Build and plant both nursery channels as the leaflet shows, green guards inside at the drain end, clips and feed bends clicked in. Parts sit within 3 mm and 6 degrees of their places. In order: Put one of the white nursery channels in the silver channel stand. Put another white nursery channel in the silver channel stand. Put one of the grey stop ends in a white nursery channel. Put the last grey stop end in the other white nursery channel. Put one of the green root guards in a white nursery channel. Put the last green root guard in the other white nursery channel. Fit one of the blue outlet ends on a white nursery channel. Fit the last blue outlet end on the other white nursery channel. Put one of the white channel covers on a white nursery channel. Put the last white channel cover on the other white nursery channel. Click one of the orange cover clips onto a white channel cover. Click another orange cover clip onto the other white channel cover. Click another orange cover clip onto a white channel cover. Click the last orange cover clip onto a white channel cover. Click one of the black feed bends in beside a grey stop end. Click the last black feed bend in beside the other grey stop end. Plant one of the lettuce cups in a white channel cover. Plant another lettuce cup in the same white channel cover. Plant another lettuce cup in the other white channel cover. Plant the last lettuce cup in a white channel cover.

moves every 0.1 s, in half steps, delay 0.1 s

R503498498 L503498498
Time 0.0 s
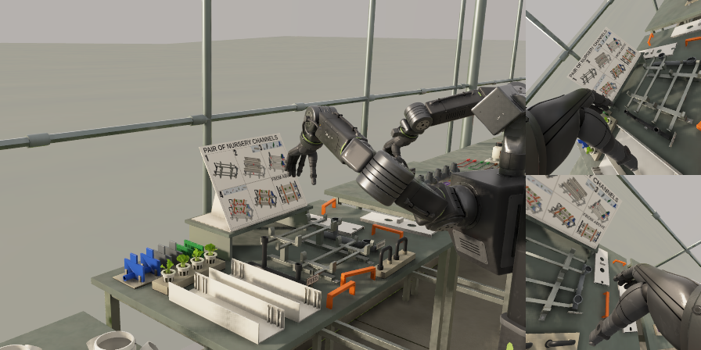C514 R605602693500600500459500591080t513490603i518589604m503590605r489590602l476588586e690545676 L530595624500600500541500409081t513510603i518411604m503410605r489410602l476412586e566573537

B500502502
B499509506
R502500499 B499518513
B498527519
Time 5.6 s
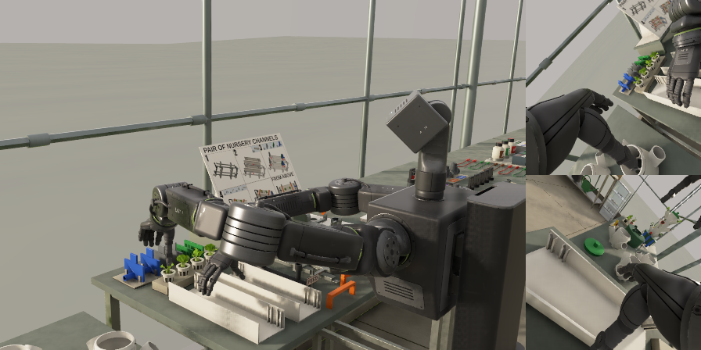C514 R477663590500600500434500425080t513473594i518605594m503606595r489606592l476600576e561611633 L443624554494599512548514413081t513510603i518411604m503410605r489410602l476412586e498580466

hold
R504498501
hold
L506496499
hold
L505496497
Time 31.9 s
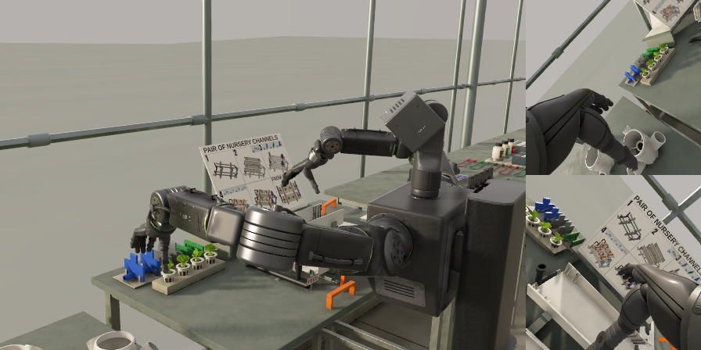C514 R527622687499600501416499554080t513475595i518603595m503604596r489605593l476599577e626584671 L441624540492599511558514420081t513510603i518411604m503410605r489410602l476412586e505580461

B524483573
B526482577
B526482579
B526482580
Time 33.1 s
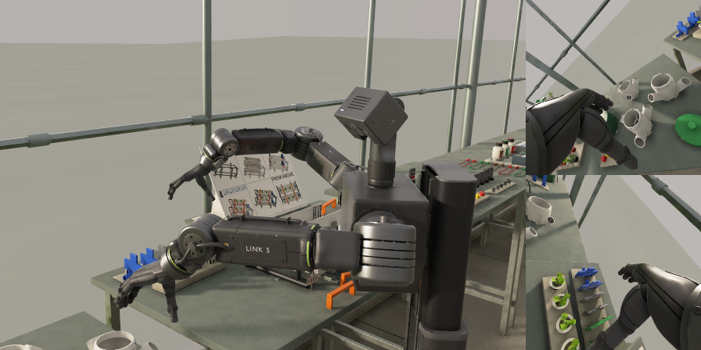C514 R446622652499600500400499501080t513475595i518603595m503604596r489605593l476599577e536584692 L451624482488599505592513463081t513510603i518411604m503410605r489410602l476412586e549580449

hold
hold
hold
hold
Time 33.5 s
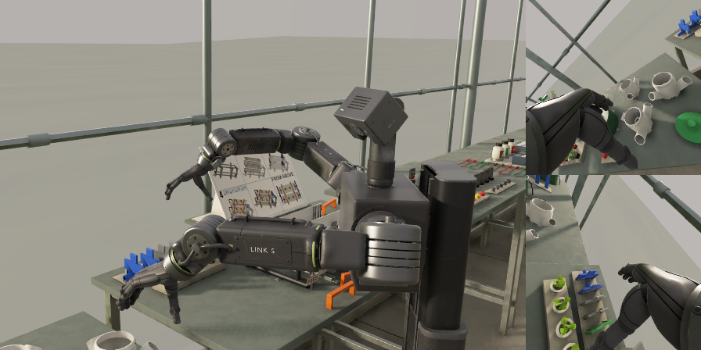C514 R445622651499600500400499500080t513475595i518603595m503604596r489605593l476599577e533584692 L452624482487599505592514464081t513510603i518411604m503410605r489410602l476412586e550580450

hold
hold
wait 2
Rt500501501i500499501m500500501r500499500
Rt501505504i501495505m501496503r500484505l500496503
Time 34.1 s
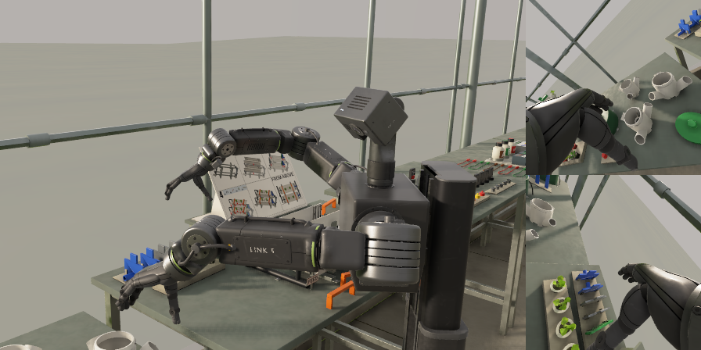C514 R445622651499600500400499500080t513475595i518603596m503604596r489604593l476599577e533584692 L452624482487599505592514464081t513510603i518411604m503410605r489410602l476412586e550580450

Rt501509506i502490507m502491506r500449499l502470513
Rt500512507i502488507m502488507r502436477l505442500
Rt501510505i501491505m501490506r502452462l506442472
Rr502481467l504467463
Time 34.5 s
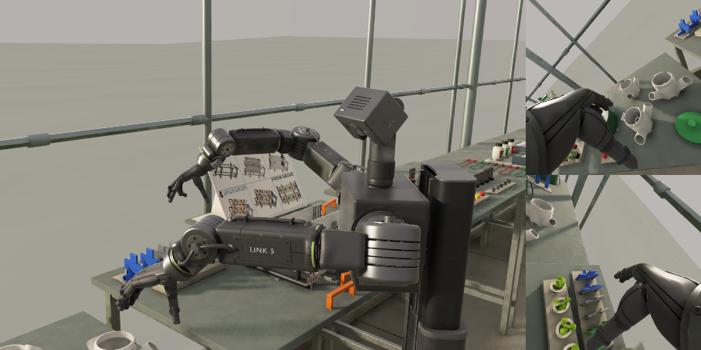C514 R445622651499600500400499500080t513485602i520592603m505594603r490543583l479551586e533584692 L452624482487599505592513464081t513510603i518411604m503410605r489410602l476412586e550580450

Rt499502501r501496485l501493475
Rl500500493
Rr500500498l501500498
R490506506500496500500t499506501i500491501m500494500r500500496l501500497
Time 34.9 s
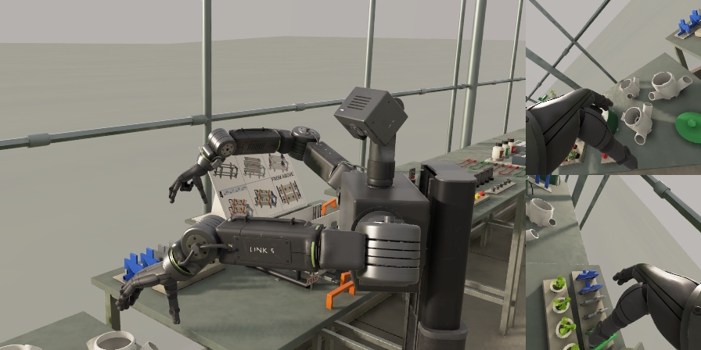C514 R445622651499600500400499500080t513489603i520589604m505590605r492534559l482533553e533584692 L452624482487599505592514464081t513510603i518411604m503410605r489410602l476412586e550580450

R470520514500488500500t500511502i500485502m500489500
R448536522500474500500t500513501i500486501m500489500l500500498
R433546528500454500500i500488500m500488500
R425552531500440500500t500506499i500490500m500488500
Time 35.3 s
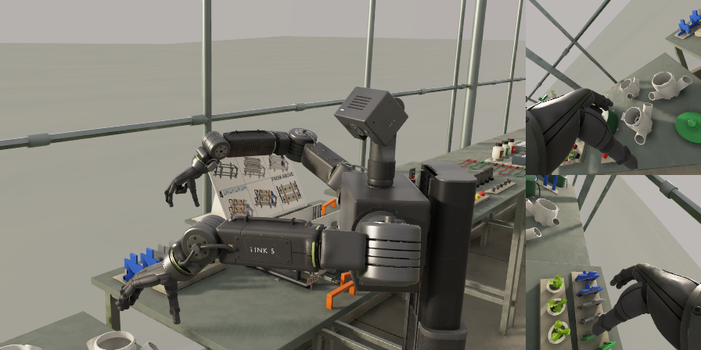C514 R439626654500600500400500491062t513501606i520574606m505578605r492534556l482533550e531586691 L452624482487599505592514464081t513510603i518411604m503410605r489410602l476412586e550580450

R427558532499432502500t500505499i500489500m500488500
R433566528499430502500t500510500i500488500m500488500
R445574523499430502500t500510500i500494500m500488500
R459580517499434502500t500510500i500495500m500494500
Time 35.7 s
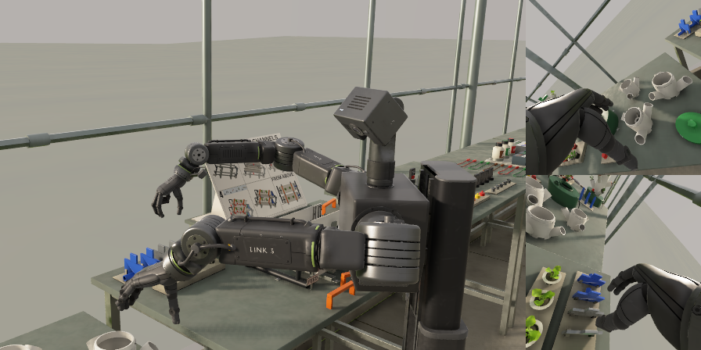C514 R426637659501600500414501450035t513512605i520559606m505561606r492534555l482533550e518594684 L452624482487599505592514464081t513510603i518411604m503410605r489410602l476412586e550580450

R474582511499442502500t500510500m500496500
R485578508501454503500t501509498i500493498m500494498r500500499l500500499
R494572503501470503500t500501500i500499500m500498500r500499500l500501500
R499560502502482501500t500504499i500499499m500498499r500499500l501500500e481528476
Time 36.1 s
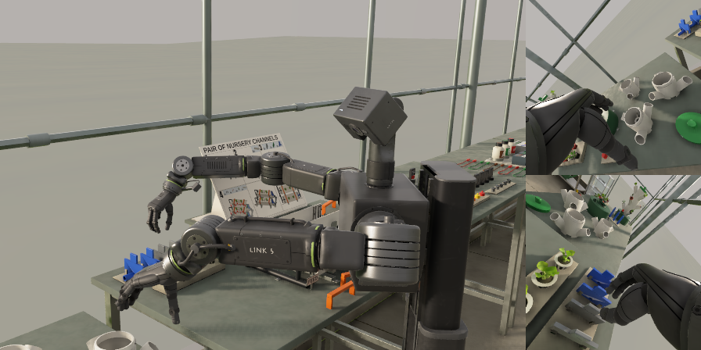C514 R422650661500600500431500428020t513522604i520554605m505555605r492534555l482533550e511602678 L452624482487599505592514464081t513510603i518411604m503410605r489410602l476412586e550580450

R502544501t501516496i499494499m500494498r500500499l500500499
R502526501t500501500i500502500m500502500r500501500l500499500
R502512501
Rr500500501l500500501
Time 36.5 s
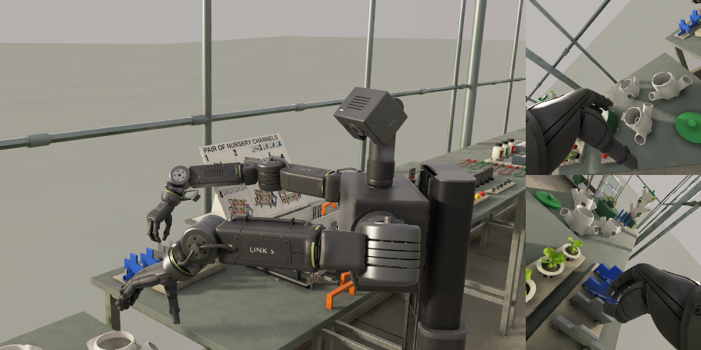C514 R422657661500600500435500424013t513528603i519554605m505554604r492534555l482532550e509606676 L452624482487599505592514464081t513510603i518411604m503410605r489410602l476412586e550580450

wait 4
R504498502
hold
hold
hold
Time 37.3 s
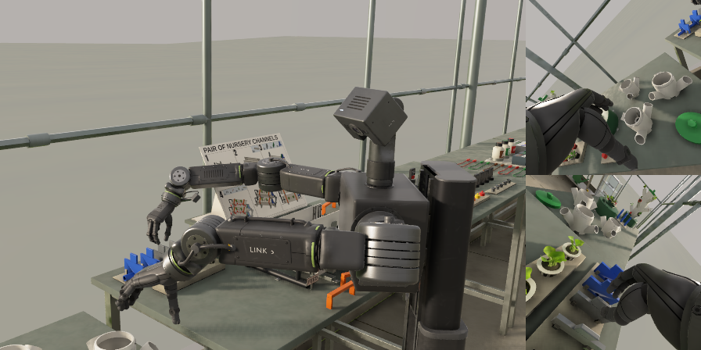C514 R422657661500600500435500424022t513522604i520557605m505557605r492534556l482533550e509606676 L452624482487599505592513464081t513510603i518411604m503410605r489410602l476412586e550580450

R503524499
R503548499499502502500
R503556499
R502544501
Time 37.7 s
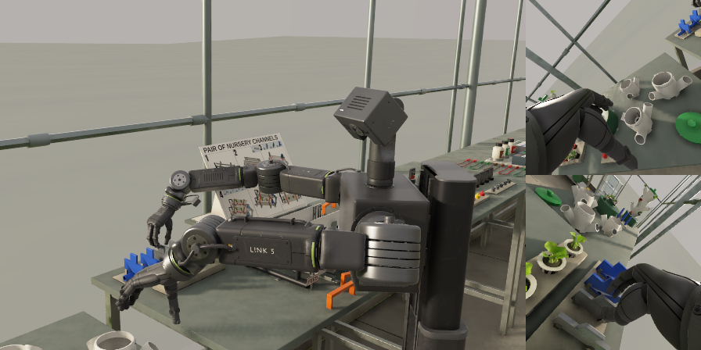C514 R422663661500600500434500425022t513522604i520557605m505557605r492534556l482533550e508609675 L452624482487599505592514464081t513510603i518411604m503410605r489410602l476412586e550580450

R502524501
R503510499
hold
hold
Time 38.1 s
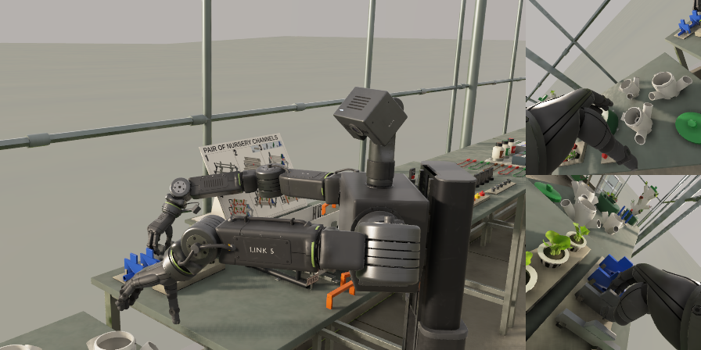C514 R422666661500600500434500425022t513522604i520557605m505557605r492534556l482533550e508611675 L452624482487599505592513464081t513510603i518411604m503410605r489410602l476412586e550580450

hold
Rt500503500i500498500m500498500
Rt500505500i500496500m500496500
Ri500496500
Rt500504500i500496500m500496500
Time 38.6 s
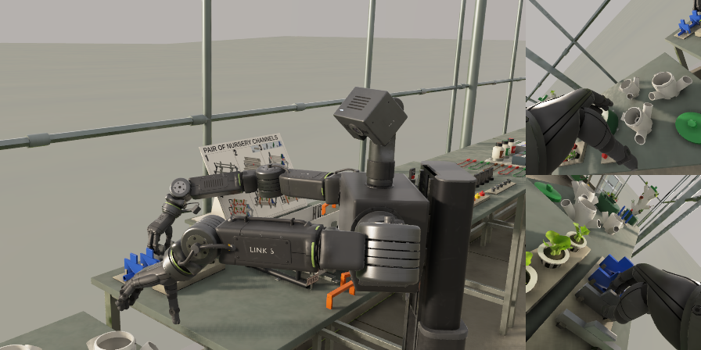C514 R422667661500600500434500425016t513525604i520554605m505554605r492534556l482533550e508611675 L452624482487599505592513464081t513510603i518411604m503410605r489410602l476412586e550580450

Rt500504500i500496500m500496500
Ri500496500m500496500
Rt500504500i500495500m500496500
Rt500504500i500495500m500496500
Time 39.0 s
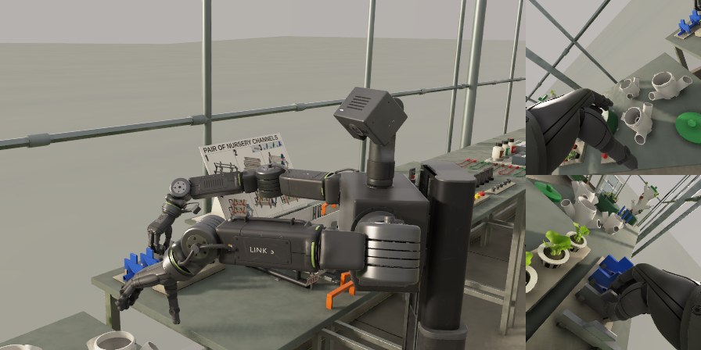C514 R422666661500600500434500425007t513530604i520549605m505549605r492534556l482533550e508611675 L452624482487599505592514464081t513510603i518411604m503410605r489410602l476412586e550580450

Rt500504500i500495500m500496500
Rt500499500i500500499
Rt500506498i499498499m500499499r500500499l500500499
Rt501512496i499495498m500497498r500500498l501500498
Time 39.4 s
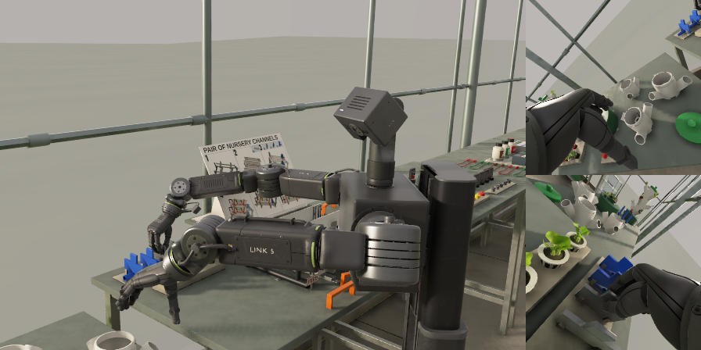C514 R422666661500600500434500425003t513530605i520547605m505547605r492534555l482533550e508611675 L452624482487599505592514464081t513510603i518411604m503410605r489410602l476412586e550580450

Rt501516494i499493498m500495497r500500497
Rl501500498
Ri498492497m499493497r500500498l501500498
Rr500500498
Rr500500498l500500498
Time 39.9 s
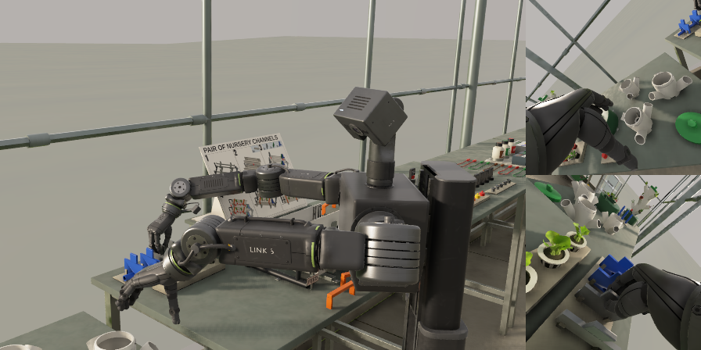C514 R422667661500600500434500425001t513533604i520546605m505547605r492534553l483533547e508611675 L452624482487599505592513464081t513510603i518411604m503410605r489410602l476412586e550580450

hold
Rt502514495r500500498l500500498
R504490502
R502472501r500500498l500501498
R504448500
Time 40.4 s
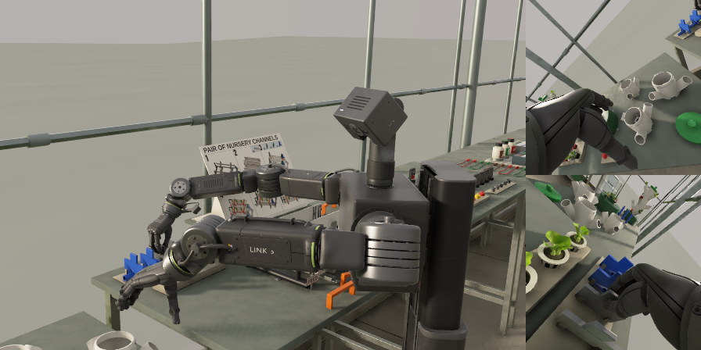C514 R422666661500600500434500425001t513532604i520546605m504547605r492533550l482533545e508611675 L452624482487599505592514464081t513510603i518411604m503410605r489410602l476412586e550580450

R509424500
R525402500r500501499l500501499e524448528 Le497498501
R550380499e545436548
R581374500e573438568
